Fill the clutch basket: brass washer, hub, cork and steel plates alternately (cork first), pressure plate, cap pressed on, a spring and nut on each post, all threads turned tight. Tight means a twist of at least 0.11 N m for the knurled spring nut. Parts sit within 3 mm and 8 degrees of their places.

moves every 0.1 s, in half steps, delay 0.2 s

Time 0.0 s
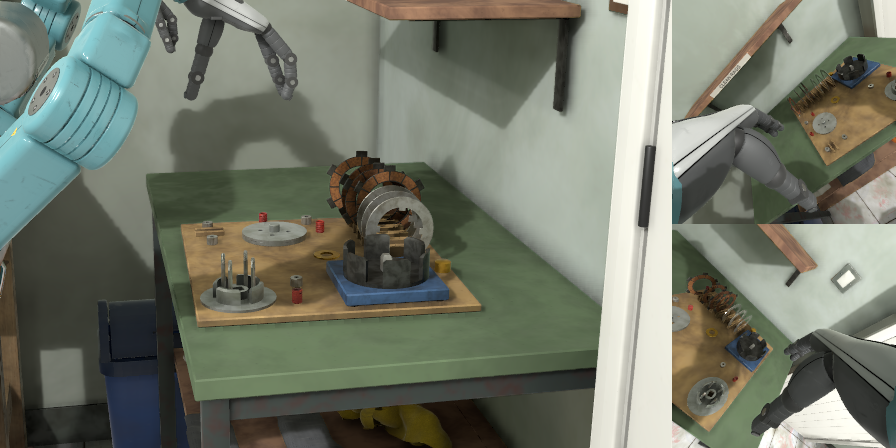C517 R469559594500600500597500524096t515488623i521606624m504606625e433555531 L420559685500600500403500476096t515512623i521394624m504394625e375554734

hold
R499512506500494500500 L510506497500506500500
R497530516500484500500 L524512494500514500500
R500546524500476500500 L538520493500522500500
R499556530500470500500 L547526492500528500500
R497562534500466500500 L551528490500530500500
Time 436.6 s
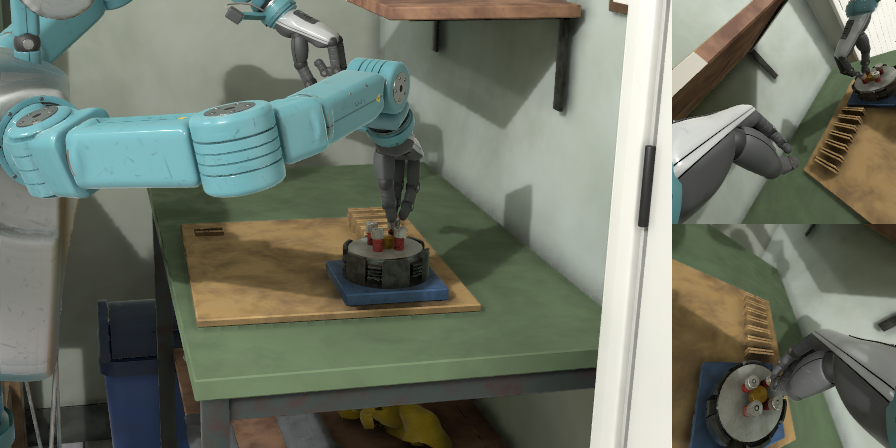C517 R521607625499600500540500592003t516538624i523556625m506554624e473567543 L495579700516599495405517527001t516465624i516441625m507457574e400537743

R502500500500394500500i501501500
R502502502500392500500i500501500
R500502502500392498500e536492615
R500500502500394498500
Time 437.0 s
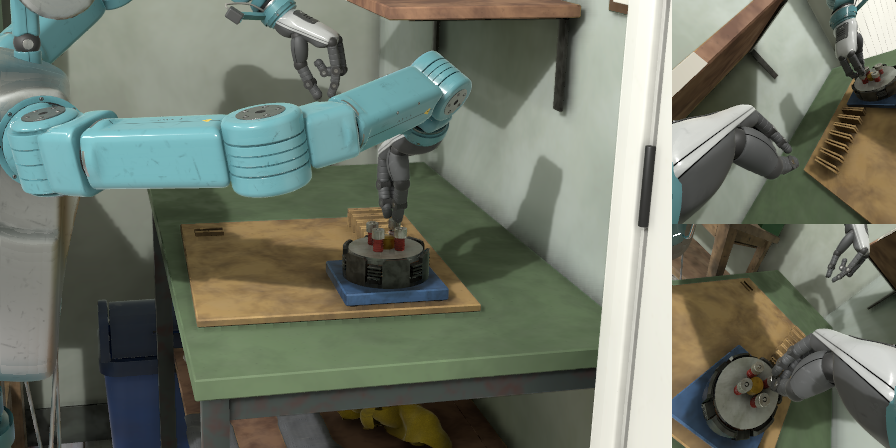C517 R521607625499600500466500594004t515537624i524556625m506556625e481569557 L494579700516599495405517527001t516465624i516441625m507457574e400537743

R500504500498414498500m500502501
R500514500498454498500
R502518498496508498500
R504518496496564500500e492504424
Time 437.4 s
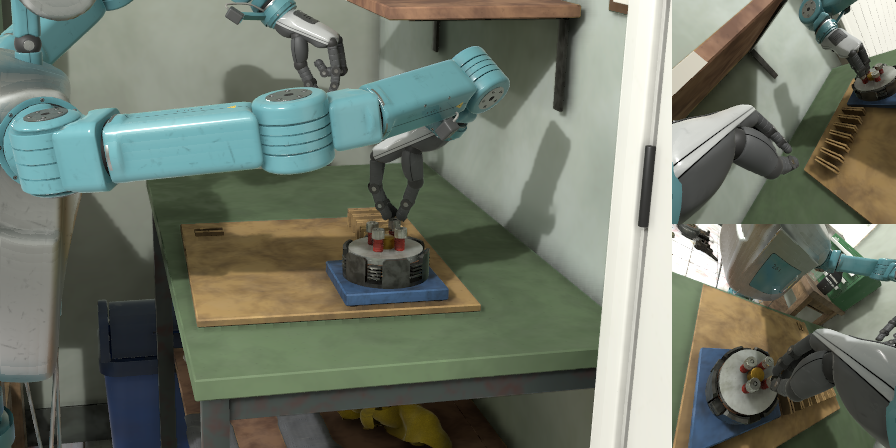C517 R521607626499600501411499546004t515537624i523556625m506555624e487569580 L495579700516599495405517527001t516465624i516441625m507457574e400537743

R503516494496600500500m501504503e480510379
R501516494496612500500t501500500m501505503e469510372
R501516494498614500500e460506381
R499516492498616502500m501505504e455500395
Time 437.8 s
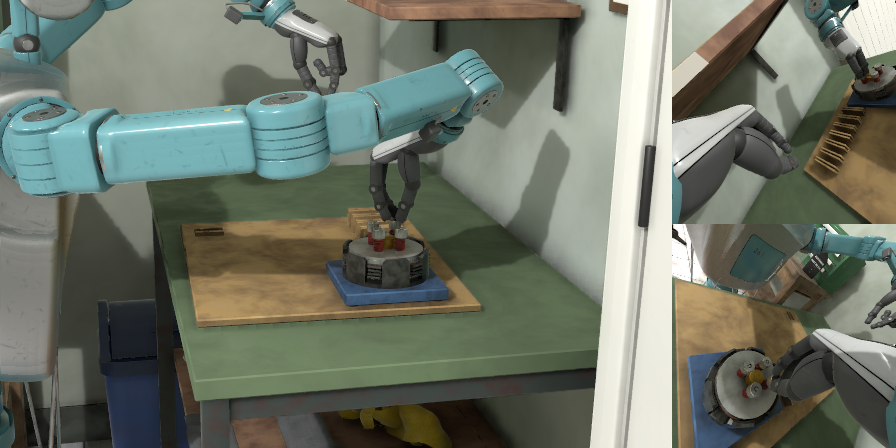C517 R521608626500600501432499573004t514537624i523556625m506554623e485569569 L494579700517599495405517527001t516465624i516441625m507457574e400537744

R499516494498612502500m500505504e455500413
R498518494500602502500m500505504e460494435 L502500500
R498518496500596502500m500506504
R498518496500594502500m501506505
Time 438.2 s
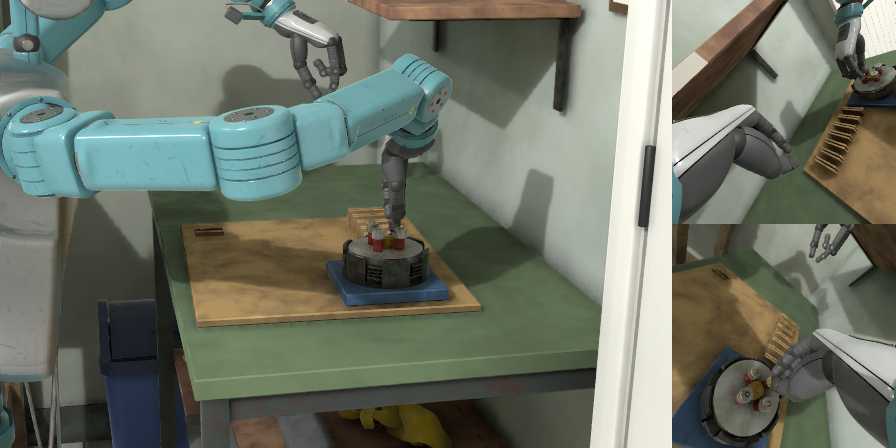C517 R521608626500600500508500600004t515537624i523556625m507555624e476569548 L494579700516599495405517527001t516465624i516441625m507457574e400537744

R496518498498596502500m501506505
R496518498498598502500m501507505
R496520498500604502500
R496520498500608502500e527472554
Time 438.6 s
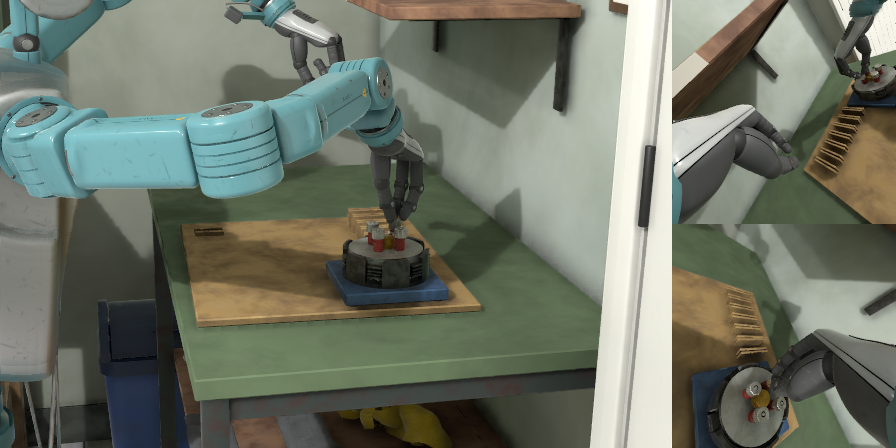C517 R521608626500600500571500571004t515537624i523556625m506555624e473566543 L494579700516599495405517527001t516465624i516441625m507457574e400537743

R496520500500610502500m500508505e532466574
R498520500498612502500e534466590
R498520500498614502500e530470600
R498520500498614500500e525478604
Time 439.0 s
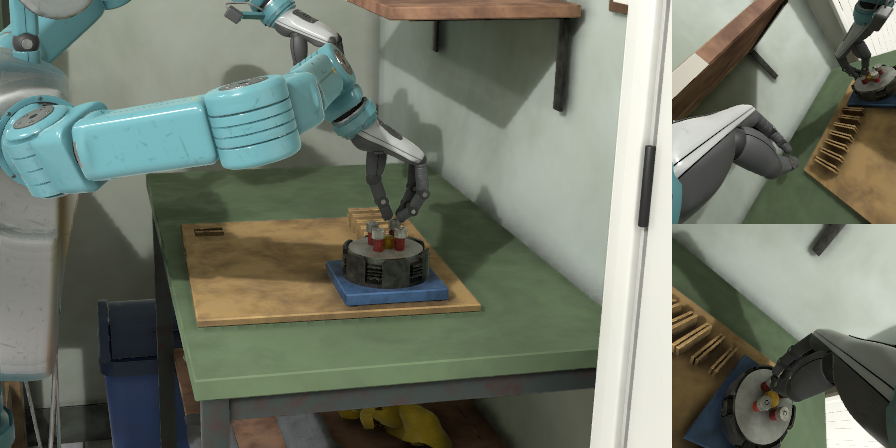C517 R521607626500600501600500500004t515537624i523556625m506556625e477560553 L494579700517599495405517527001t516465624i516441625m507457574e400537743

R498520502500612500500m501509505e511466605 Le500500500
R500520502500612500500e501464604
R502520500500614500500m501510505e498480598
R502518500500588500500e500498570
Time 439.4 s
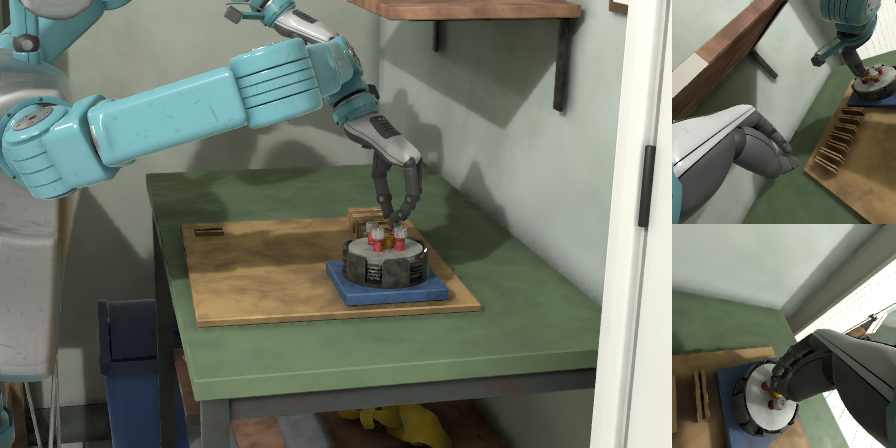C517 R520608626500600500567500426004t515537624i523556625m506555625e482552575 L494579700516599495405517527001t516465624i516441625m507457574e400537743

R502518500500544500500m500511505
hold
Rm500510505
hold
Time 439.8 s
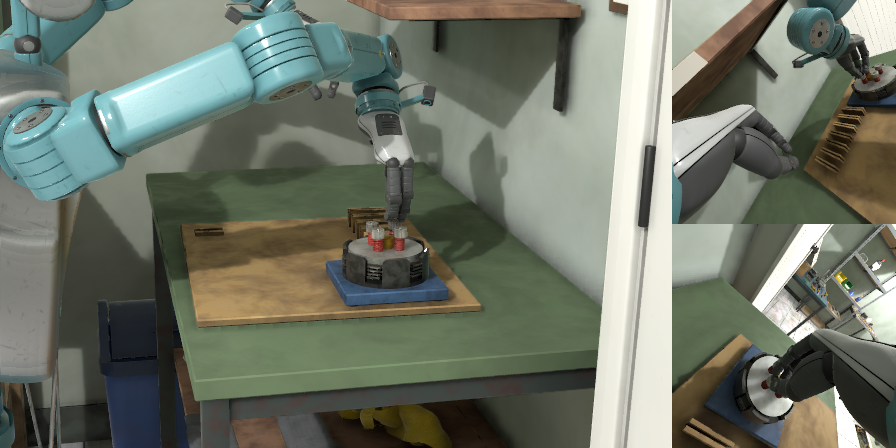C517 R520608626500600500513500401004t515537624i523556625m506556625e481549590 L494579700516599495405517527001t516465624i516441625m507457574e400538743

Rm501511506
R502512500
R502502500
R502500498500476498500
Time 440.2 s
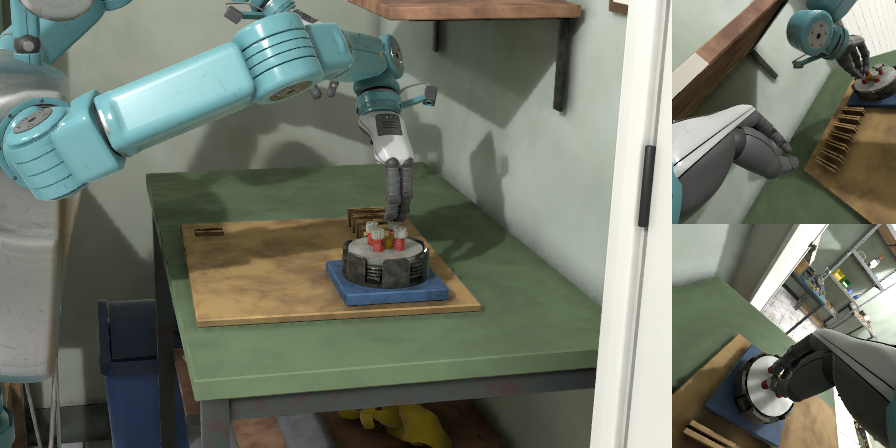C517 R520608626500600500513500401004t515537624i523556625m506556625e482549590 L494579700517599495405517527001t516465624i516441625m507457574e400537743

R502502496500432498500
R501502494502400498500
R501504494502388498500m500502500e484484405
R500500498502388498500m499493496
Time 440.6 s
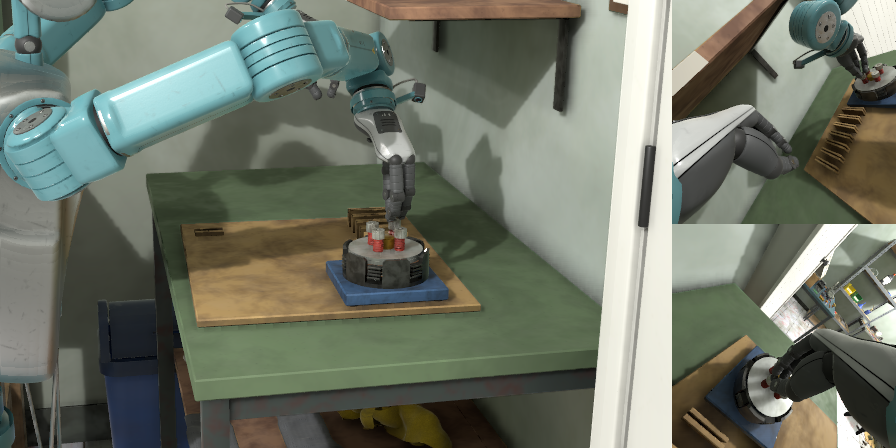C517 R520607626500600499535500406007t515537624i523556625m507561629e481548586 L494579700516599495405517527001t516465624i516441625m507457574e400538744

R500500500500388500500m499492495
R500500500500388502500e479530395
R500502498502388502500e474536400
R500500498502390500500
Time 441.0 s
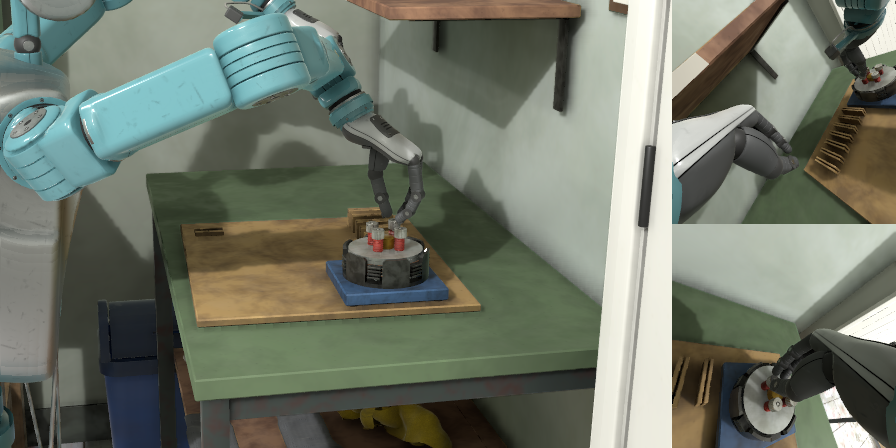C517 R520607626500600500593500463006t515537624i523556625m506560627e477547565 L494578700517599495405517527001t516465624i516441625m507457574e400537743

R502500496502396500500
R502502498500400500500e482534453
R502502498500406500500
R502500500502410500500
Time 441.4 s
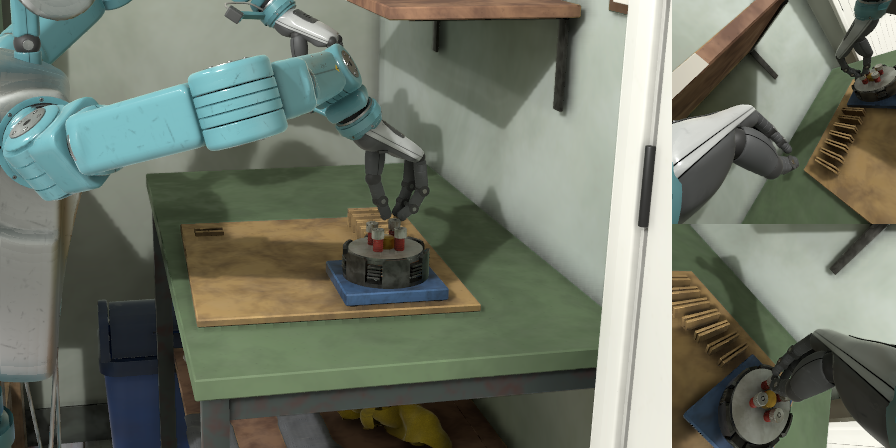C517 R520607625500600500591500542005t515537624i523556625m506557625e472556546 L494579700517599495405517527001t516465624i516441625m507457574e400537743

R504500500502410500500e516538505
R504500500500406500500e526546522 Le500504502
R502502500500402500500
R500502500500396500500
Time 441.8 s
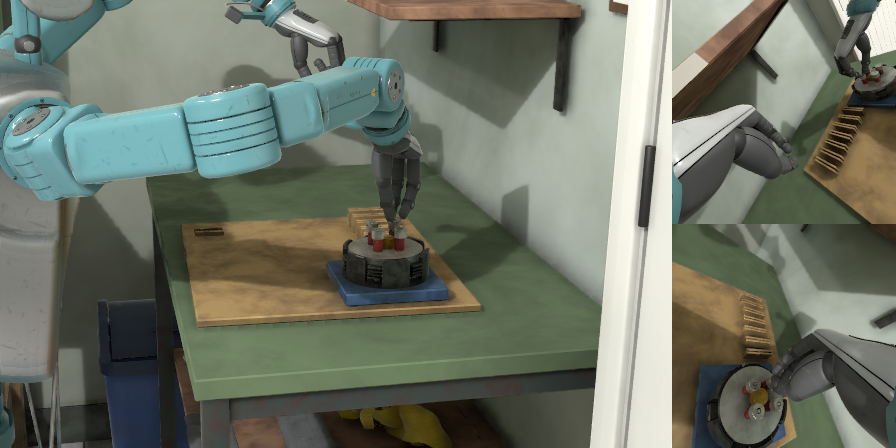C517 R521607625500600500544500590005t515537624i523556625m506557625e472563543 L494579700517599495405517527001t516465624i516441625m507457574e400538743

R500500500500390498500
R500502502500386500500
R500502502500386500500e538498621
R500502502498388498500
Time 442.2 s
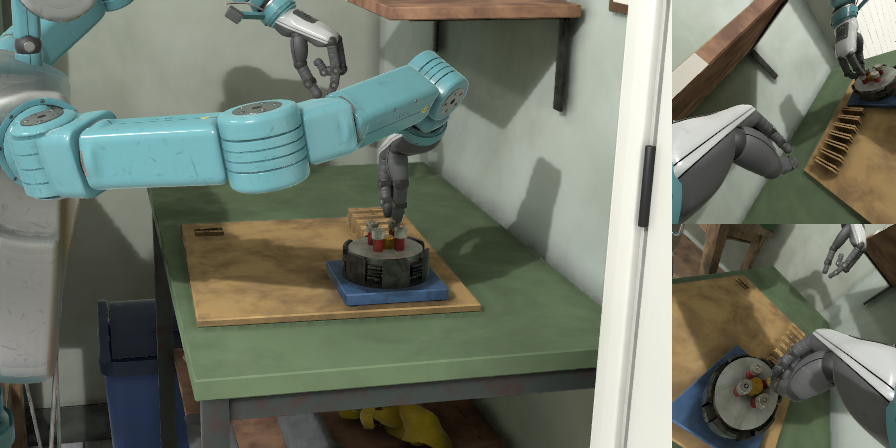C517 R521607625500600500470500595005t515537624i523556625m506557625e480568556 L494579700516599495405517527001t516465624i516441625m507457574e400538744

R500502502498410498500
R500514502498452500500
R500518498498506498500
R500512496496562498500e492502422
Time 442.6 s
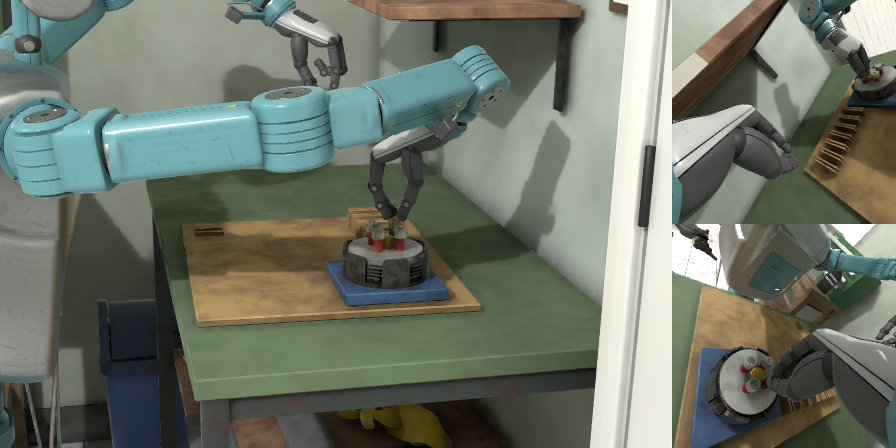C517 R521607626499600501412499547005t515537624i523556625m506557625e487568580 L494579700516599495405517527001t516465624i516441625m507457574e400538744

R502512496496600500500i501501500
R502510496498612500500
R500510496500614500500m500499500
R500510498500614500500i500500501e455496397
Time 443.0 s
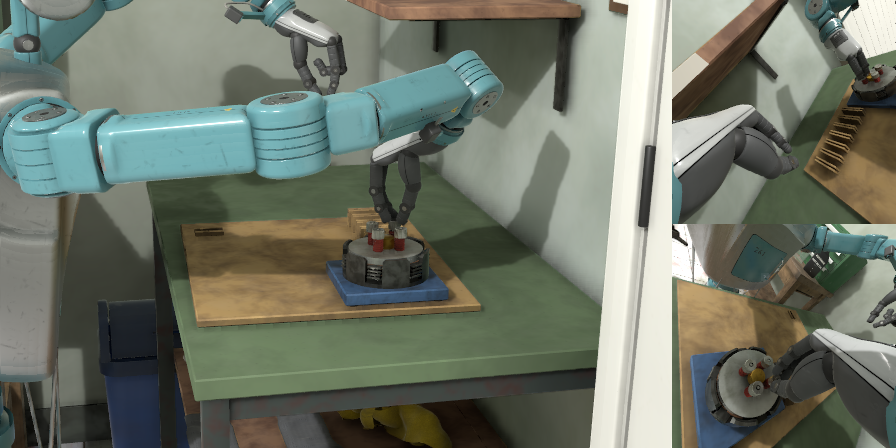C517 R521609625500600500432500574006t514536624i524557625m506558625e485569569 L494578700517599495405517527001t516465624i516441625m507457574e400537744

R500510498500610500500t502501500m501498500e457490419
R498510498500604500500e461488437
R498510498502598500500t502502500
R498510498502594500500i499499500m500497500
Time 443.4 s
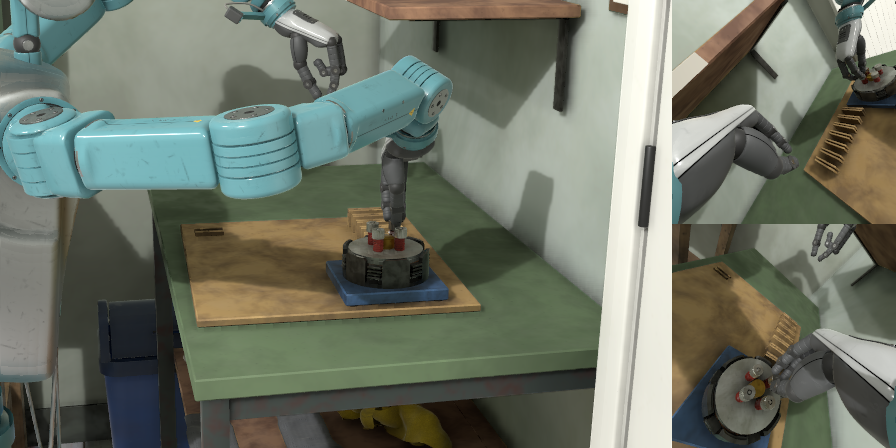C517 R521609625500600499508501600007t515536624i524557626m506558625e476568548 L494579700516599495405517527001t516465624i516441625m507457574e400538744

R498510500500594500500
R498512500500598502500t501502500i499499499
R498512500500604500500m499497499e519474537
R498512500500608500500i499499499e527466556
